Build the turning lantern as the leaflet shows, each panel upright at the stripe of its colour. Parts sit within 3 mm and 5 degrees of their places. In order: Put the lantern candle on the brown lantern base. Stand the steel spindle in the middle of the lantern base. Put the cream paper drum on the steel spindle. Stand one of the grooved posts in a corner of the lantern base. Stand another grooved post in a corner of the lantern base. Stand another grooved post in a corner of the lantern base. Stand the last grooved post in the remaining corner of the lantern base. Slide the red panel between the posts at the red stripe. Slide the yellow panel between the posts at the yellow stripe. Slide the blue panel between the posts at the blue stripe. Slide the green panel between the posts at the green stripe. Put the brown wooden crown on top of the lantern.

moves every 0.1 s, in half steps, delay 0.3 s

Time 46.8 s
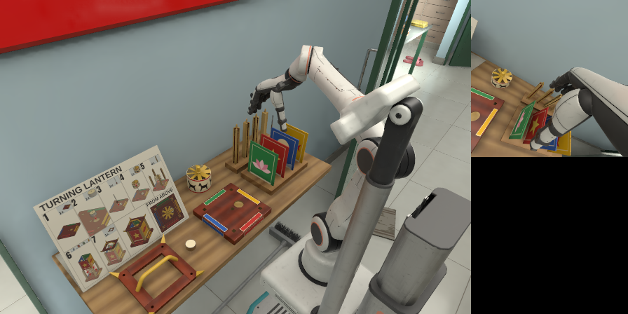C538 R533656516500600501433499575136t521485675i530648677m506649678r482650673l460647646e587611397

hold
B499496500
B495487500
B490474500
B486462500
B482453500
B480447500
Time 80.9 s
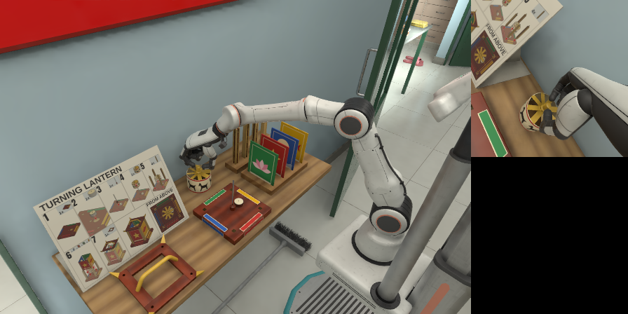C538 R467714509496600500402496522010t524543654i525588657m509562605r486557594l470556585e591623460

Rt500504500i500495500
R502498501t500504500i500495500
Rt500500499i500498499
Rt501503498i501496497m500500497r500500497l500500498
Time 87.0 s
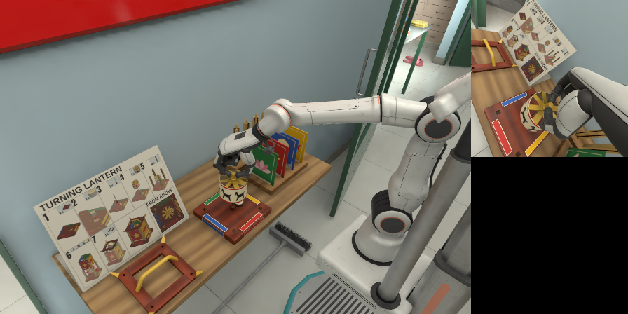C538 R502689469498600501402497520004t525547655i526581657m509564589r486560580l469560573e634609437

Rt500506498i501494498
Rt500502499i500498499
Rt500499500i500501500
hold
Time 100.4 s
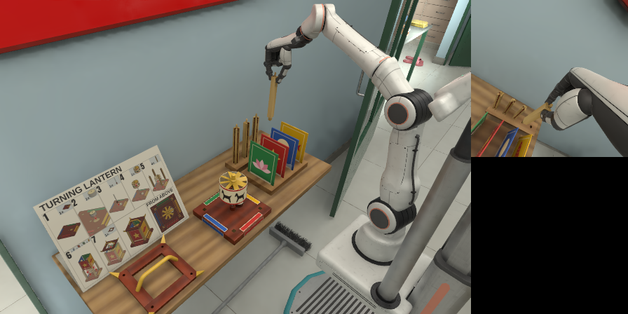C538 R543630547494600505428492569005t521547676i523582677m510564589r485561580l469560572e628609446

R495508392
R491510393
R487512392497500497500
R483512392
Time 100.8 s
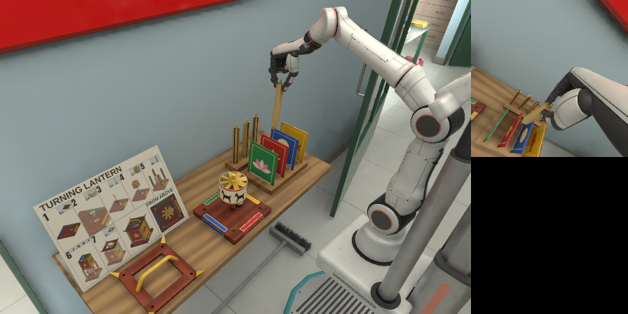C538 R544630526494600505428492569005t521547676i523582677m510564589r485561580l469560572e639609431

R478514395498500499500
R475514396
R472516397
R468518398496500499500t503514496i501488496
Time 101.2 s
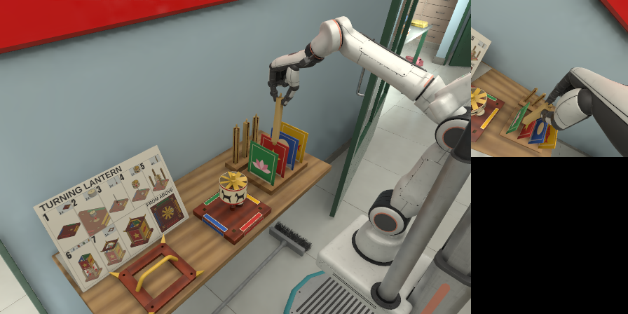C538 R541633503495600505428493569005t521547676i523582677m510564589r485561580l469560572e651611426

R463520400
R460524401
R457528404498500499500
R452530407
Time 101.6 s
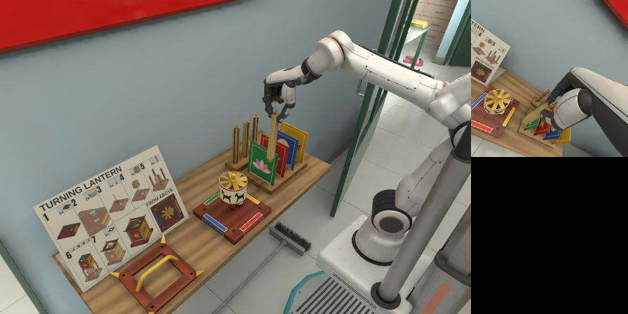C538 R533637477495600505429493570005t522547676i523582677m510564589r485561580l469560572e657612431

R446534413
R443540421496500501500
R439552432
R437562444
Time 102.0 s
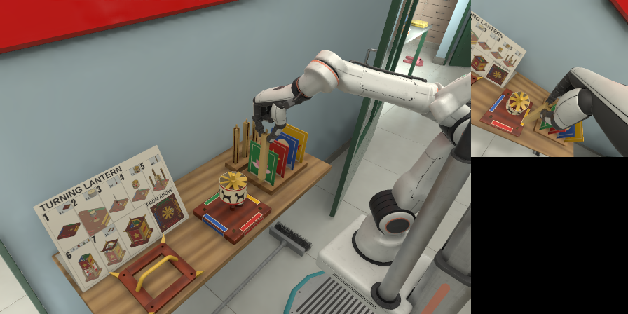C538 R523643457496600505429493570005t523547676i523582677m510564589r485561580l469560572e651610438

R442576459
R452584475
R469584487497500501500
R484576497
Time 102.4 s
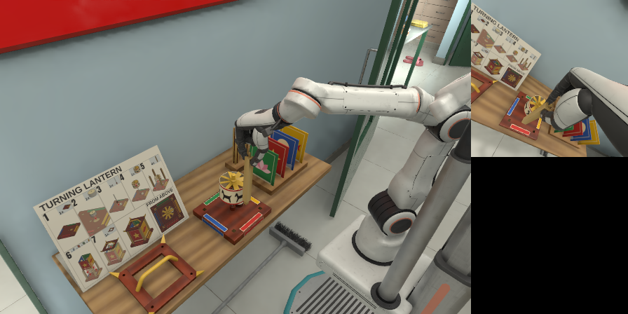C538 R511654445496600504430494571005t523547676i523582677m510564589r485561580l469560572e640609438

R493558502
R499540504
R503518503
R503504503
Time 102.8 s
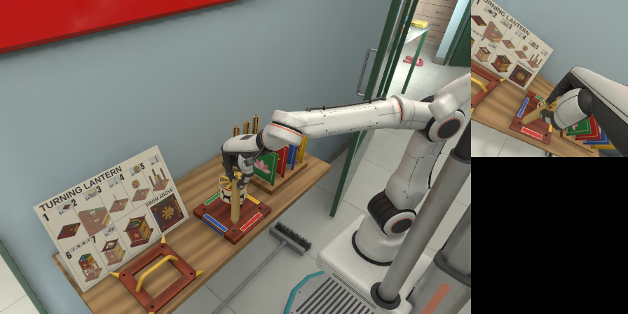C538 R504672441497600504430495571005t523547676i523582677m510564589r485561580l469560572e635609438

hold
hold
hold
Rt501514496
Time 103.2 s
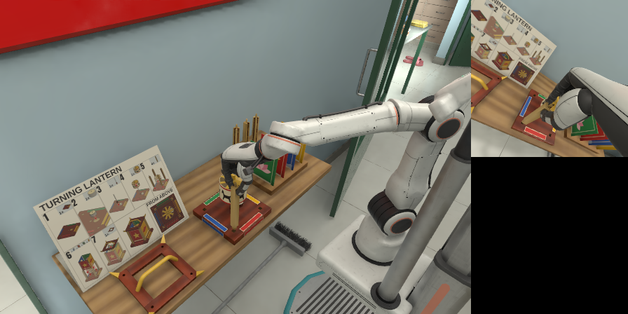C538 R504676442496600503430495571005t523547676i523582677m510564589r485561580l469560572e635609438

hold
R503500503
hold
hold
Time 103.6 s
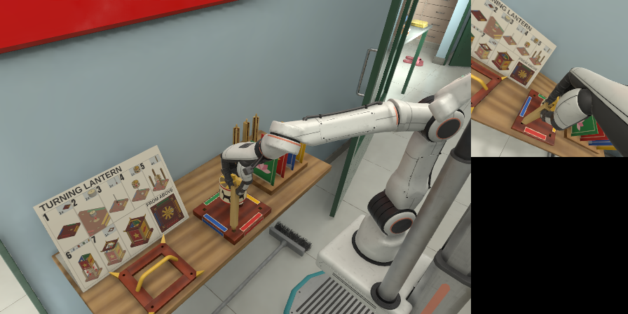C538 R504676442496600503430495571005t522547676i523582677m510564589r485561580l469560572e635609438

hold
R502502501500496500500
R502504501500494500500
R502506501500494500500
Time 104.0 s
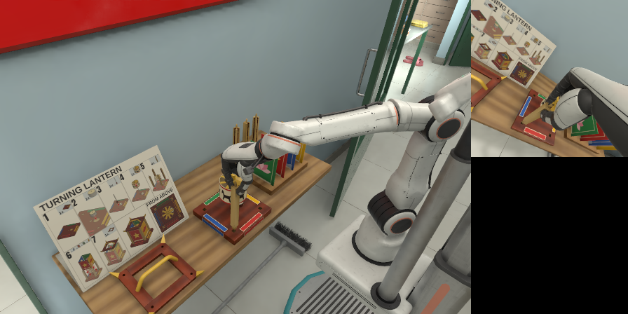C538 R504676442496600503430495571005t522547676i523582678m510564589r485561580l469560572e635609438

R500508500
R502514501500498500500
R502518501
R502512501
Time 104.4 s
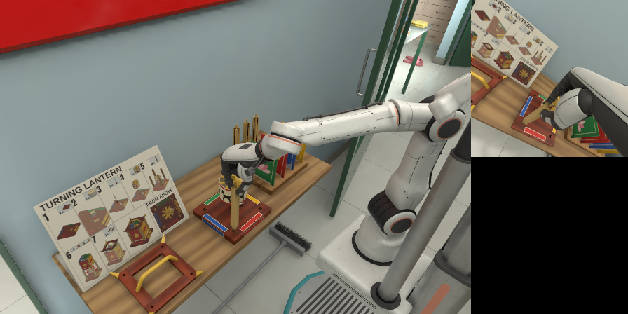C538 R504677442496600503427495568005t522547676i523582678m510564589r485561580l469560572e636609438

hold
hold
hold
hold
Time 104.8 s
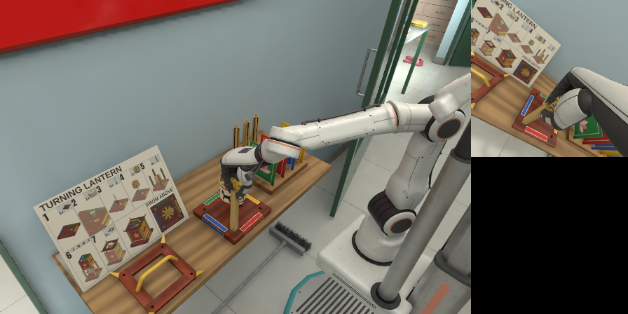C538 R504680442496600503427495568005t522547676i523582678m510564589r485561580l469560572e636609438

R501504503
R503510503499500502500
R504512501
R502510501
R502506501t500514496
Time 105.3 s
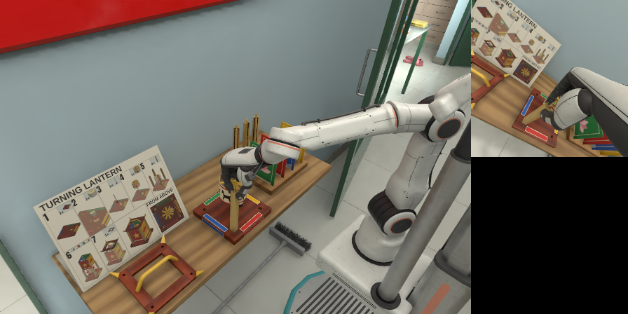C538 R504682442496600503427495568005t522547676i523582678m510564589r485561580l469560572e636609438

hold
hold
hold
Rt501511497i501491497
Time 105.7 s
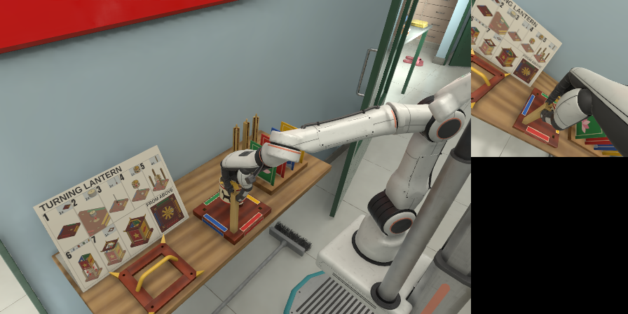C538 R504683442495600503427494568005t521547676i523582678m510564589r485561580l469560572e636609438

Rt500504499i500497499
Rt500499500i500501500
Rt500498500i500501500
Rt500498500i500501500
Rt500498500i499502500
Rt500495500i499507500m500499502r500499502l500499502
Rt500490500i499513500m500501505r500500505l500500504
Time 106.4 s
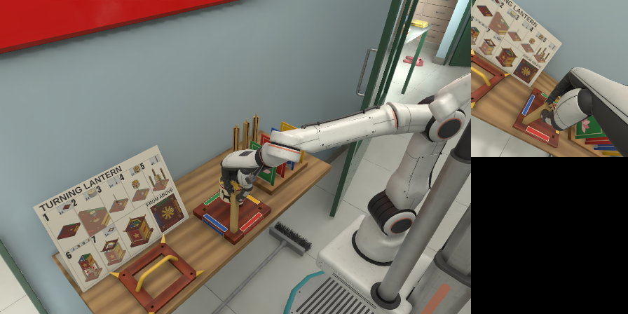C538 R504683442495600503427494568008t521544676i522584678m510564589r485561580l469560572e636609438

Rt500492500m500499506r500499506l500498505
Rm499499511r501495506l501497508
Rt501499500r501496506
Rm499502505r500499506l501500503
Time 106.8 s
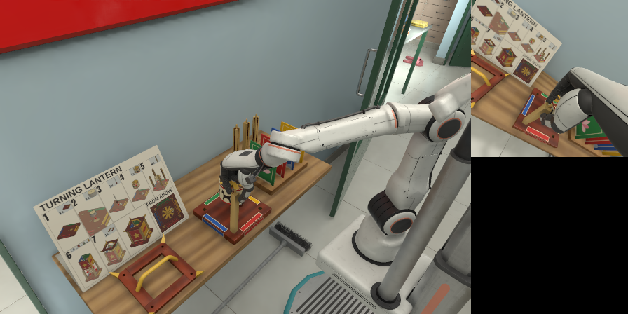C538 R504683442495600503427494568022t521536676i521596678m510564594r485560584l468559576e636609438

R502496501m500500503r500501505l501500502
R502478501m500500503r500500503l501500502
R501458503r500500502
R503444510m500500502l500499501
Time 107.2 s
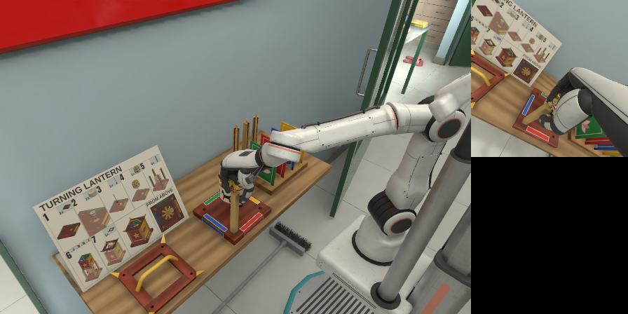C538 R504683442495600503427494568024t521535676i522598678m509563602r486557592l469557582e636609438

R503440520l500499501
R506450549
R511462578
R514476594
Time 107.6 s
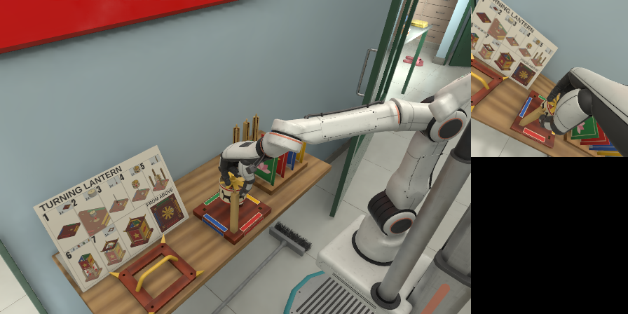C538 R504672444495600503427494568024t521535676i521598678m509562605r486557594l469556584e637609438

R514486600
R513492602
R513492602
R513494602
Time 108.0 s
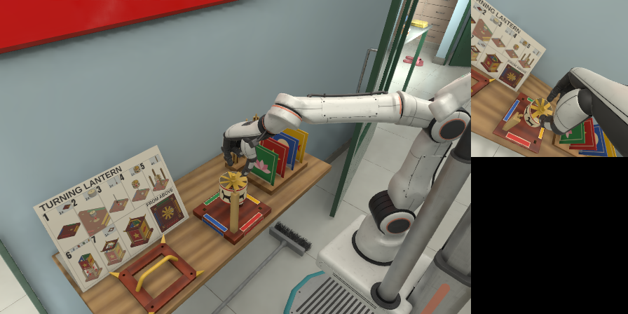C538 R506667463496600502426495567024t521535676i521598678m509562605r486557594l469555584e640609437

R513496602
R513496602
R515496603
R515496603
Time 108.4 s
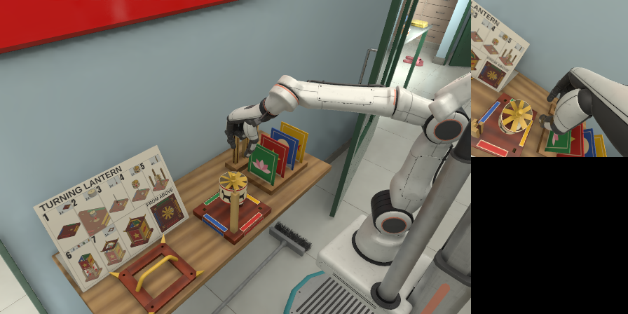C538 R509665485495600502426495567024t522535676i521598678m509562605r486557594l469555584e638609436

R513498602
R513496602504502501500
R513496602
R514496600502502501500
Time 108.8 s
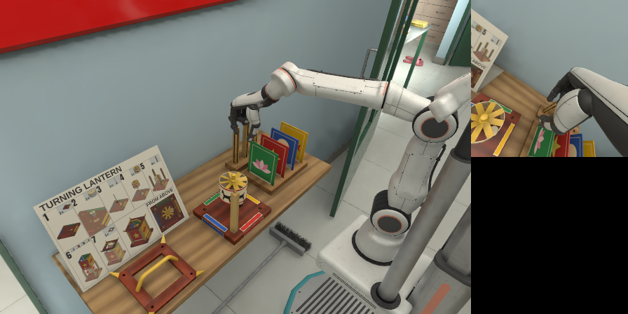C538 R511665511495600503426495567024t521535676i521598678m509562605r486557594l469555584e632609438

R514498600502502501500
R514500598
R514504594
R510512580
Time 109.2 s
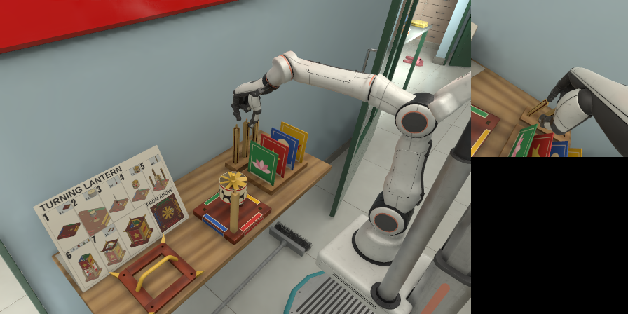C538 R514664533495600503427495568024t521535676i521598678m509562605r486557594l469555584e624609445

R509520560
R505524534
R504524512
R503516499
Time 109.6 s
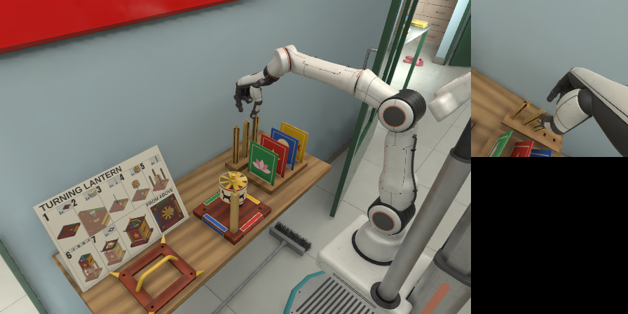C538 R516668549495600503427494568024t521535676i521598678m509562605r486557594l469555584e618611453

hold
hold
hold
hold
